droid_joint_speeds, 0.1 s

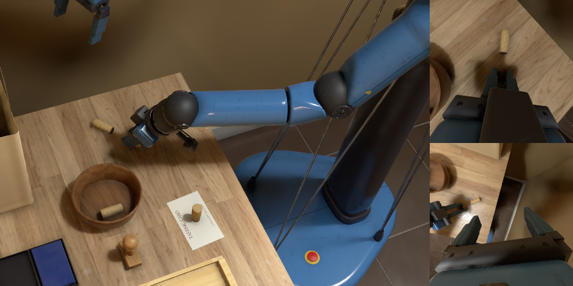R joints 1 38 84 2 -108 153, 676 -217 234, 24 3 -97, 44 -89 8, 94. L joints -19 23 65 20 -63 -41, 617 -39 22, 31 -43 -85, -81 -58 0, 20. Torso joints 820. Camera 955 859 1359, -31 -50 -81, -91 41 10

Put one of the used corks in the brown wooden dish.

[0.00, 0.00, 0.01, 0.00, -0.01, 0.00, 0.00, 0.07, -0.02, 0.31, -0.01, -0.29, 0.03, 0.99, 0.000]
